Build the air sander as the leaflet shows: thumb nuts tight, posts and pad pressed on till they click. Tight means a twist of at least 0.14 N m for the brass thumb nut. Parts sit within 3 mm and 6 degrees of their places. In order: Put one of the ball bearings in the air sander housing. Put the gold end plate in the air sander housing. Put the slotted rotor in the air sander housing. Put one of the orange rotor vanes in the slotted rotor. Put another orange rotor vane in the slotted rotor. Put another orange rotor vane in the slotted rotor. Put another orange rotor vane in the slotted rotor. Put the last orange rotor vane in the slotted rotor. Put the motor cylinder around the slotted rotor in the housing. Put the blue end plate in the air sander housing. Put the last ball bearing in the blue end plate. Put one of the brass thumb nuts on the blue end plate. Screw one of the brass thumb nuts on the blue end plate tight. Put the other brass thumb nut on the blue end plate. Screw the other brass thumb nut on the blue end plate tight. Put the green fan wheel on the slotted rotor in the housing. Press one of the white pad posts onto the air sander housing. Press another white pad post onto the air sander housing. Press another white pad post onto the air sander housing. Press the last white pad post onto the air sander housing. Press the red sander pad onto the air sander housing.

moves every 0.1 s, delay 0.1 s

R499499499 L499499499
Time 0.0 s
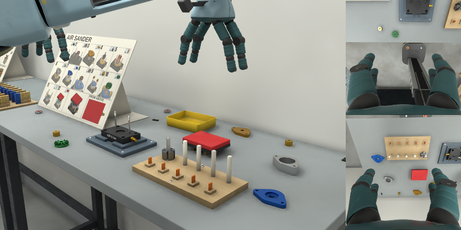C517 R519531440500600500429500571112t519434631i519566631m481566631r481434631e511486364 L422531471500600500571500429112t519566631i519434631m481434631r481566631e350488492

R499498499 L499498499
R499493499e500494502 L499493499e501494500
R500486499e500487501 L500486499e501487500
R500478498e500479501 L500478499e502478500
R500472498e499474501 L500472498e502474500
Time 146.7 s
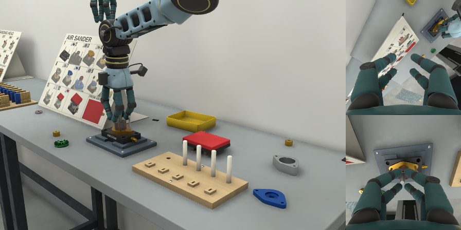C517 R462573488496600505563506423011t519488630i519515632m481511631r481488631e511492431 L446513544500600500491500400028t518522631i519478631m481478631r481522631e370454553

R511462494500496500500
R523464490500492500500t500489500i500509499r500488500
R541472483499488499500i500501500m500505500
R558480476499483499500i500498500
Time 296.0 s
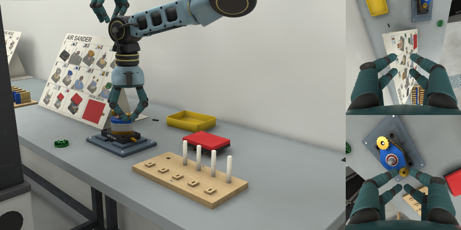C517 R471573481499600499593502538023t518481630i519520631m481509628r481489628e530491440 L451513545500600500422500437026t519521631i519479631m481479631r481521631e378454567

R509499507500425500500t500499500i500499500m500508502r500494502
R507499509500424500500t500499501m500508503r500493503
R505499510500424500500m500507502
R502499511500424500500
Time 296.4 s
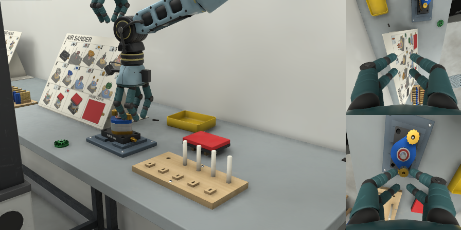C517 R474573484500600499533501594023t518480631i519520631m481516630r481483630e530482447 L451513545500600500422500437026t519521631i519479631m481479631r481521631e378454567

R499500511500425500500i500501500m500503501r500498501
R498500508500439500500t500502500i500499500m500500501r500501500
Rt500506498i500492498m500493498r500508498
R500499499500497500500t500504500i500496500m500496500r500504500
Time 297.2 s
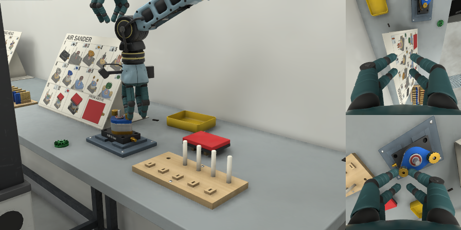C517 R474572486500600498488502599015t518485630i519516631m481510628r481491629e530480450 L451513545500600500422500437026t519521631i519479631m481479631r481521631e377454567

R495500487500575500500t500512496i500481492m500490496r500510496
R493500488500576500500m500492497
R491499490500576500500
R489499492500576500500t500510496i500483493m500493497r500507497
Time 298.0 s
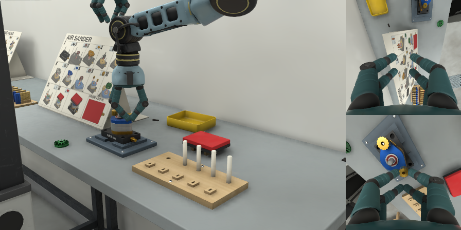C517 R469572481498600499600502506015t518485631i519516631m481507628r481494628e528496437 L451513545500600500422500437026t519521631i519479631m481479631r481521631e377454567

R504500499501467500500t500496500i500504500m500504500r500496500
R508500501501443500500
R511499503500430500500t500498500
R510499506500426500500
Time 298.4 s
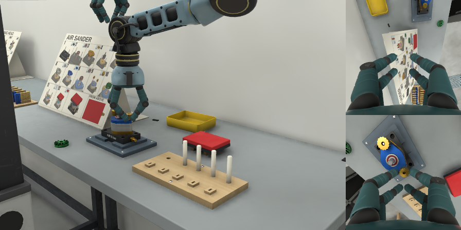C517 R471573481498600500593502538023t518481631i519520631m481510628r481491628e530491440 L451513545500600500422500437026t519521631i519479631m481479631r481521631e378454567

R509499507500425500500i500499500m500504502r500494502
R506499509500425500500t500499500m500507502r500492502
R505500510500425500500m500507502r500492502
R502500511500424500500m500506502r500494502
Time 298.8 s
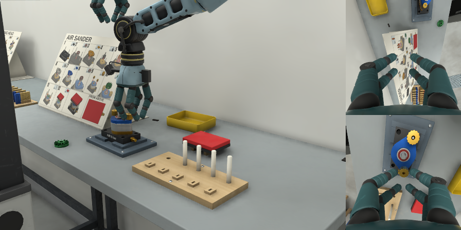C517 R473573484499600499533501594023t518481631i519520631m481515629r481485629e530482447 L451513545500600500422500437026t519521631i519479631m481479631r481521631e378454567

R500500511500424500500i500501500
R498499509500438500500t500504500i500496500m500498501r500502501
hold
R500499499500498500500t500502500i500498500m500499500r500501500
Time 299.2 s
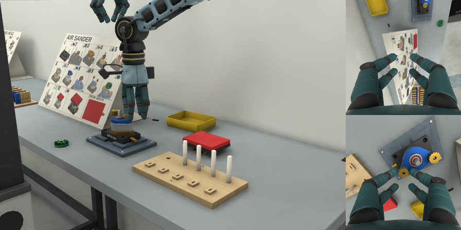C517 R473573488500600499456501590020t518482631i519518631m481518631r481482631e528476455 L451513545500600500422500437026t519521631i519479631m481479631r481521631e378454567

R502499493500532500500t500503499i500494498m500495498r500506498
R502500489500557500500t500507497i500487495m500488495r500513495
R501500487500570500500t500512495i500481492m500482492r500518492
R498500486500575500500m500486494
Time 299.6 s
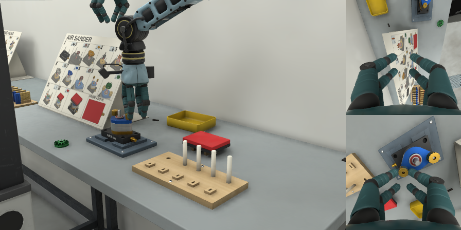C517 R474572486500600498488502599015t518484630i519516630m481510628r481491628e530480450 L451513545500600500422500437026t519521631i519479631m481479631r481521631e377454567

R495500487500576500500t500511496i500482492m500490496r500509496
R493500488500576500500
R491500490500575500500m500492497
R489499492500575500500
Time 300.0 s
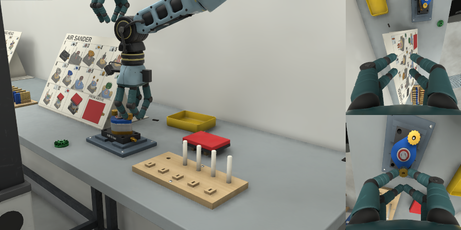C517 R473573483499600499567502574014t518485630i519515630m481506627r481494627e530488442 L451513545500600500422500437026t519521631i519479631m481479631r481521631e377454567

R488499494500575500500
R489500496500563500500
R493500497500540500500
hold
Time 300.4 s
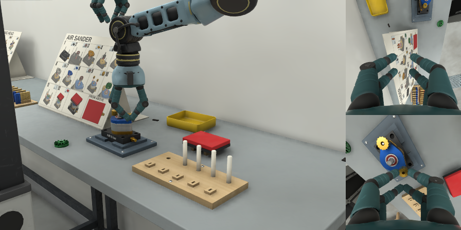C517 R469573481498600499600502505014t518485630i519515630m481506627r481494627e528496437 L451513545500600500422500437026t519521631i519479631m481479631r481521631e377454567

hold
hold
R499499499500500500500
hold
Rt500508497i500486494m500494497r500507497
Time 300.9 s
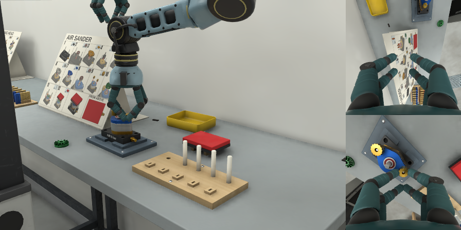C517 R469573481498600499600502496014t518485630i519515630m481506627r481494627e528496437 L451513545500600500422500437026t519521631i519479631m481479631r481521631e378454567

R499500499500498500500t500503499i500495498m500498499r500502499
R499500499500493500500t500499500i500501500m500501500r500499500
R503500499501473500500t500497500i500503500m500503500r500497500
R507500500501451500500t500497500m500503500
R510499502500434500500r500498500
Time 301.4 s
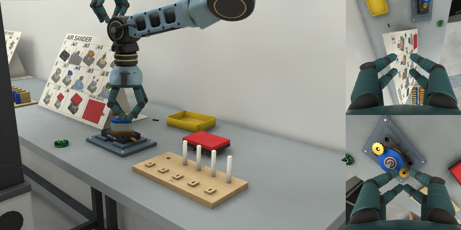C517 R469573481498600500599502511020t518483630i519519631m481508627r481492628e529494438 L451513545500600500422500437026t519521631i519479631m481479631r481521631e378454567

R510499504500427500500t500501500
R510499507500425500500t500501500
R508500508500425500500t500500501i500499500m500504501r500496501
R506500509500425500500t500499500m500505501r500495501
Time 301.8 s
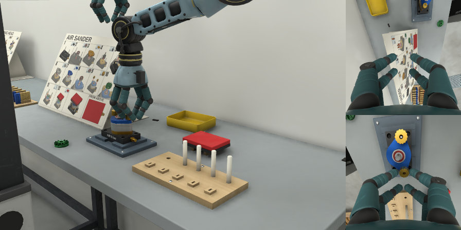C517 R473573483499600499561502580020t518483630i519519631m481510627r481491628e530485445 L451513545500600500422500437026t519521631i519479631m481479631r481521631e378454567

R503499510500425500500t500498500i500500501m500507502r500493502
R501499511500425500500t500498500i500501500m500507502r500493502
R499499511500429500500t501503501i500496501m500502503r500498503
R498499507500450500500t501502500i500495498m500498500r500502500
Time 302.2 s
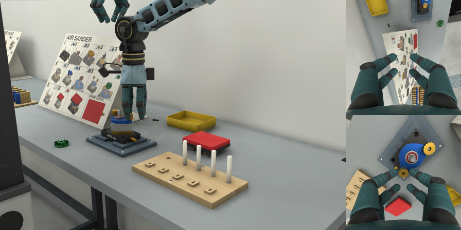C517 R474573487500600499481501598022t518481630i519519631m481517629r481484630e528478453 L451513545500600500422500437026t519521631i519479631m481479631r481521631e378454567

R499500502500478500500t500503501i500496500m500498501r500502501
R501500496500516500500t500502499i500495498m500497499r500503499
R502500491500546500500t500507497i500489496m500491496r500509496
R501500488500565500500t500511495i500482492m500484493r500516493
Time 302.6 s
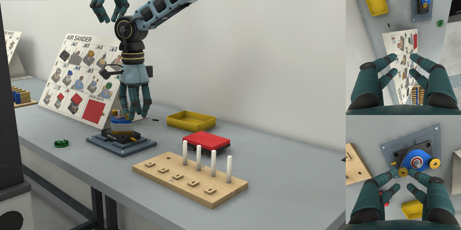C517 R473573488500600499461501592017t519483631i519516631m481514630r481486630e528477453 L451513545500600500422500437026t519521631i519479631m481479631r481521631e378454567

R499499486500573500500
R497499486500575500500t500512496i500482492m500490496r500510496
R494499487500575500500
R492499489500576500500t500511496
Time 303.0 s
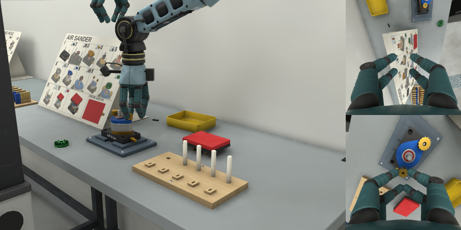C517 R473573484499600499540502592014t518485630i519515630m481506627r481494627e530485445 L451513545500600500422500437026t519521631i519479631m481479631r481521631e377454567

R489499491500576500500
R488499493500576500500
R488499495500571500500t500508497i500486495m500495498r500506498
R490499497500550500500t500503499i500495498m500498499r500502499
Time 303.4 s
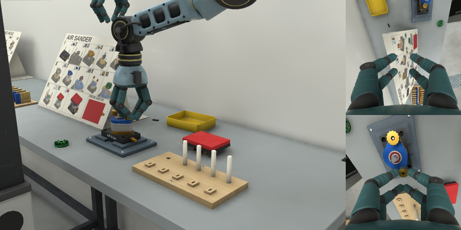C517 R471573481498600499595502530014t518485630i519515630m481506627r481494627e529493439 L451513545500600500422500437026t519521631i519479631m481479631r481521631e377454567

R495499498500521500500t500499500i500501500m500501500r500499500
R501499499500484500500t500497500i500503500m500503500r500497500
R506500500501454500500t500496500m500503500r500497500
R509500502501435500500t500498500
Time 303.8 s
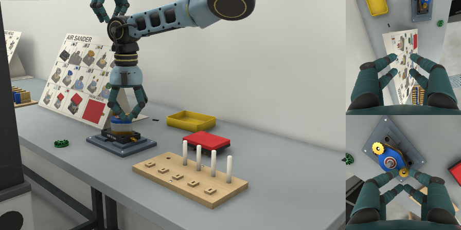C517 R469572481498600499599502511019t518483630i519519631m481508627r481492628e529494439 L451513545500600500422500437026t519521631i519479631m481479631r481521631e378454567

R511500504500427500500
R510499506500425500500
R508499508500424500500
R506500510500424500500
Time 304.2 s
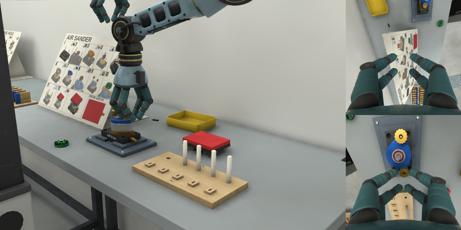C517 R473573483499600499561501579021t518482630i519519631m481510627r481491628e530485445 L451513545500600500422500437026t519521631i519479631m481479631r481521631e378454567

R503500511500424500500m500504501r500495501
R501499511499425500500t500499500m500507502r500492502
R499499510500429500500t500503501i500496500m500505503r500495503
R498499507500450500500t500501500i500496499m500501501r500500501
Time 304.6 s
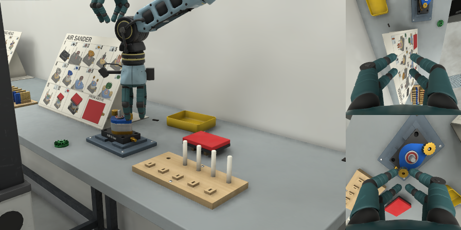C517 R474573487500600499481501598021t518481630i519519631m481514629r481486629e528477453 L451513545500600500422500437026t519521631i519479631m481479631r481521631e378454567

R499499502500478500500t500503501i500497501m500500502r500500502
R501500496500516500500t500502499i500496499m500498500r500502500
R502500491500546500500t500507497i500489496m500491497r500509497
R501500488500565500500t500512495i500482492m500484493r500516493
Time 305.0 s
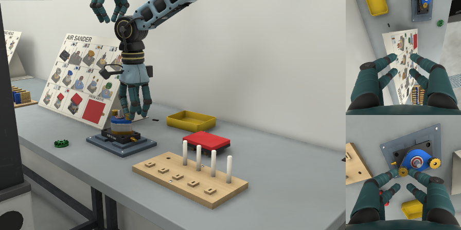C517 R473573488500600499461501592017t518483631i519516631m481514630r481486630e528477453 L451513545500600500422500437026t519521631i519479631m481479631r481521631e378454567

R499500486500573500500r500514493
R497499486500575500500t500512496i500481492m500490495r500510495
R494499487500576500500
R491499489500576500500
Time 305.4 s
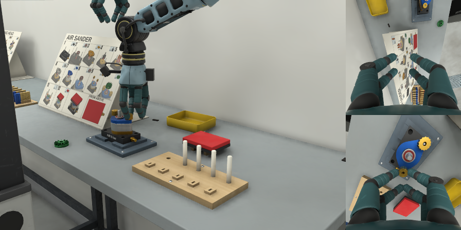C517 R473573484499600498540502592014t518485630i519515630m481506627r481494627e530485445 L451513545500600500422500437026t519521631i519479631m481479631r481521631e377454567

R489499491500576500500m500492496
R488499493500575500500t501510496i500482492m500493497r500507497
R488499496500572500500t501509497i500483493m500494498r500506498
R490499498500552500500i500484494m500495498r500505498
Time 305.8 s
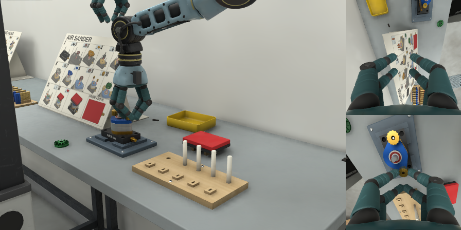C517 R471573481498600499595502531014t518485630i519516631m481506627r481494627e529493439 L451513545500600500422500437026t519521631i519479631m481479631r481521631e377454567

Rt500508497i500485494
Rt500507498i500486495m500496499r500504499
Rt500506498i500487495m500498499r500502499
R499500499501500500500i500488496m500499500r500501500
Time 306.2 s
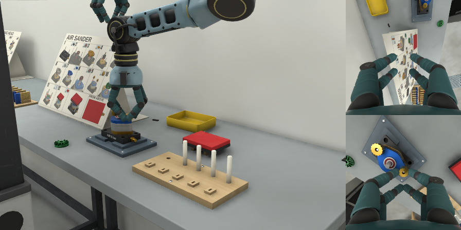C517 R469573481498600499600502495015t519485630i519516631m481506628r481494628e528496437 L451513545500600500422500437026t519521631i519479631m481479631r481521631e378454567

Rt500504499i500490497m500501500r500499500
Rt500503499i500491497
Ri500492497m500502500r500498500
R499500499500499500500t500502499i500496498m500501500r500499500
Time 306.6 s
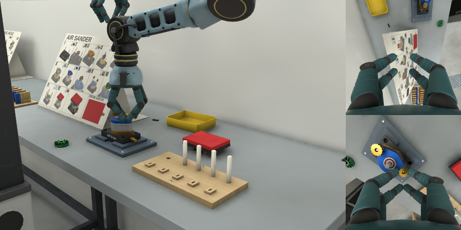C517 R469573481498600500600502496016t519485631i519516631m481508628r481492628e528496437 L451513545500600500422500437026t519521631i519479631m481479631r481521631e378454567

R499500499500497500500t500501500i500499500m500499500r500501500
R501500499500483500500t500498500i500502500m500501500r500499500
R505500500500461500500t500496500i500504500m500503500r500497500
R508500501500442500500t500496500m500504500r500496500
R511499503500430500500t500498500
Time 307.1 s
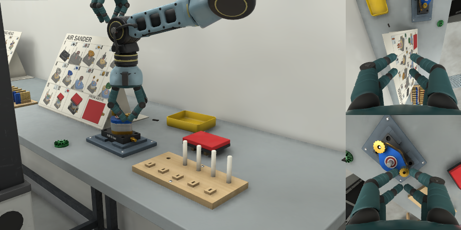C517 R470573481498600500598502520022t519482631i519520631m481510628r481490628e529493439 L451513545500600500422500437026t519521631i519479631m481479631r481521631e378454567

R510499506500426500500
R509499508500425500500i500499500m500505502r500494502
R507499509500425500500t500499500i500499500m500507502r500493502
R505499510500425500500m500507502r500493502
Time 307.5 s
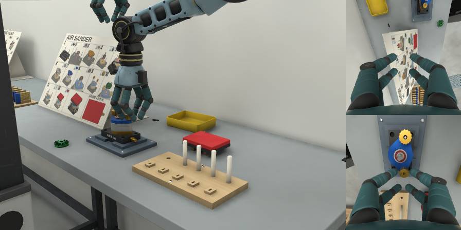C517 R473573483499600499552501585024t519481631i519521631m481513629r481486629e530484446 L451513545500600500422500437026t519521631i519479631m481479631r481521631e378454567

R502499510500425500500
R499499511500424500500m500503501r500497501
R498500509500438500500t500504500i500495500m500497501r500503501
Rm500497501
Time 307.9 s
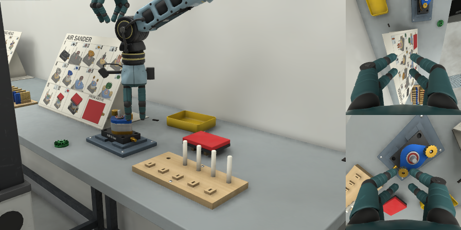C517 R474573487500600499470501596024t519480631i519520631m481519630r481481631e528477454 L451513545500600500422500437026t519521631i519479631m481479631r481521631e378454567

R501500499500498500500t500504500
R501499493500532500500i500496499m500497499r500504499
R501499489500557500500t500506498i500490496m500490496r500510496
R500500487500570500500t500511496i500483493m500484493r500516493
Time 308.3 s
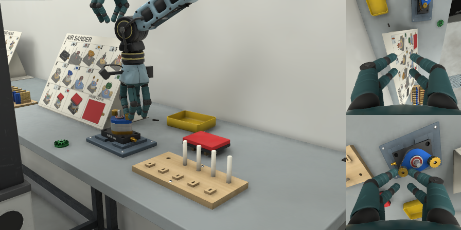C517 R473573487500600499469501595017t519483631i519516631m481515631r481485631e529478453 L451513545500600500422500437026t519521631i519479631m481479631r481521631e378454567

R498500487500575500500t500511495i500481492m500484493r500516493
R496500487500575500500t500512495i500480492m500488495r500512495
R494500488500576500500t500511496i500482493m500492497r500508497
R491499489500575500500t500510497i500483493m500493497r500507497
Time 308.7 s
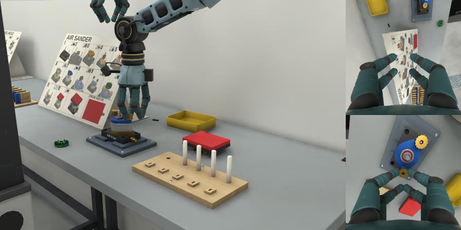C517 R473573484499600498549502587014t519485630i519515631m481506627r481494627e530486445 L451513545500600500422500437026t519521631i519479631m481479631r481521631e377454567

R489499491500576500500t500509497i500484493m500494497r500506497
R488500494500575500500t500508497i500485494m500496498r500504498
R489500496500562500500t500504499i500492498m500498499r500502499
Rt500500499i500499500m500499500r500501500
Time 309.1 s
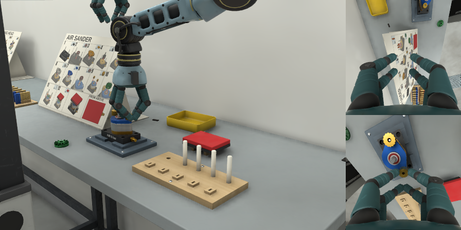C517 R470573481498600499598502521014t518485630i519516631m481506628r481494628e529494438 L451513545500600500422500437026t519521631i519479631m481479631r481521631e377454567

R498500498500502500500t500498500i500502500m500502500r500498500
R504500499500467500500t500496500i500504499m500504500r500496500
R508499501500443500500t500496500
R510499503500430500500t500499500
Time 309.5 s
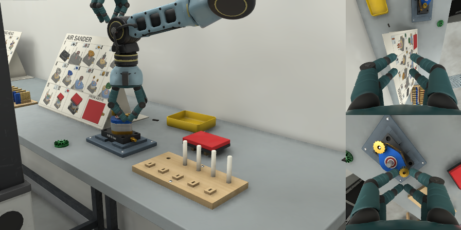C517 R470573481498600499598502519021t518483630i519520631m481509628r481491628e529492440 L451513545500600500422500437026t519521631i519479631m481479631r481521631e378454567

R510499506500426500500
R509500507500425500500t500500501m500506502r500494502
R507500509500425500500t500499500m500507502r500492502
R505499510500424500500t500498500m500508502r500492502
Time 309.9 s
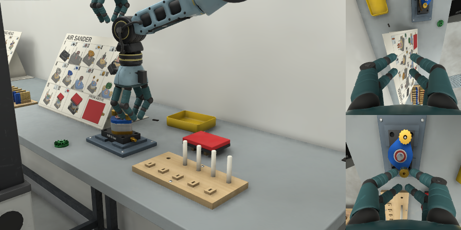C517 R473573483499600499552501585023t518482631i519521631m481513629r481488629e530484446 L451513545500600500422500437026t519521631i519479631m481479631r481521631e378454567

R502499511500424500500m500505502r500494502
R500499511500424500500m500504501
R498499509500438500500t500503501i500496501m500497501r500503501
hold
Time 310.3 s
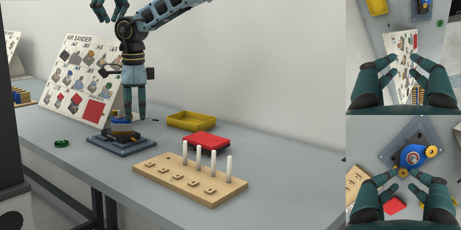C517 R474573487501600499470501595024t518480630i519521631m481519631r481481631e528477454 L451513545500600500422500437026t519521631i519479631m481479631r481521631e378454567

R500499499500498500500t500504500i500496500
R501500493500533500500i500497499m500497499r500504499
R502500489500557500500t500506498i500491497m500492497r500509497
R501500487500570500500t500511496i500485494m500485494r500515494
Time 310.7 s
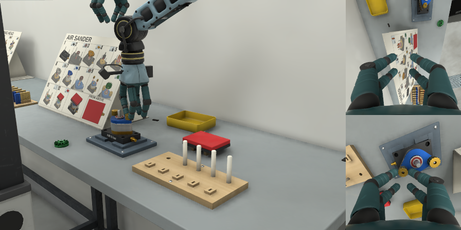C517 R473573487501600499469501595018t518483631i519517631m481515631r481486631e529478453 L451513545500600500422500437026t519521631i519479631m481479631r481521631e378454567

R498500487500574500500t500512495i500481492m500483492r500517492
R495500487500576500500i500483493m500489495r500511495
R493500488500576500500t500509497i500485495m500494498r500506498
R491499490500576500500t500507498i500487496m500496499r500504499
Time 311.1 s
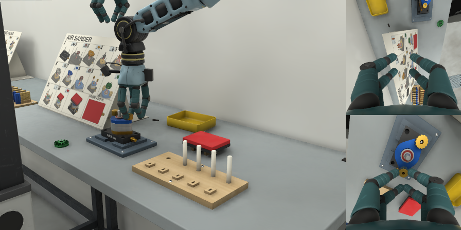C517 R473573483499600498549502587014t518485630i519516631m481506627r481494628e530485445 L451513545500600500422500437026t519521631i519479631m481479631r481521631e377454567

R490499492500575500500i500488496m500497499r500503499
R488500494500575500500t501505499i500490497m500499500r500501500
R489500496500563500500t501503499i500492497m500501500r500499500
R492500497501540500500i500494498m500503501r500498501
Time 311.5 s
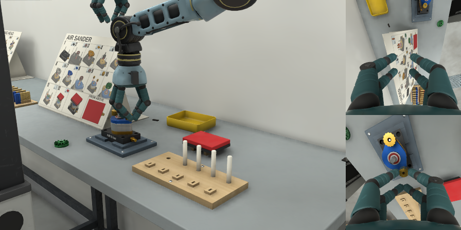C517 R470573481498600499598502521015t518485631i519516631m481507628r481494629e529494439 L451513545500600500422500437026t519521631i519479631m481479631r481521631e377454567

R496500498501519500500t500501499i500495498m500503501r500497501
Rm500503501r500497501
R499500499500501500500t500501500i500496499m500503501r500496501
Rt500502500i500494498m500501500r500499500
